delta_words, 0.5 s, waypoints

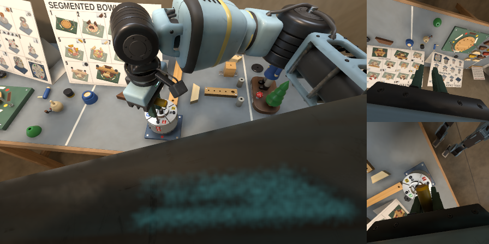R -78 363 250, 0 100 0, -36 0 -93, 18. L -476 227 244, -14 82 56, -98 -19 4, 21. Base. Head -15 60. Camera 542, 0 87 50, 100 0 0

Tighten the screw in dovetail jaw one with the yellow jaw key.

R up 1 away 1 ccw 63 close 18 L right 0 B500500500
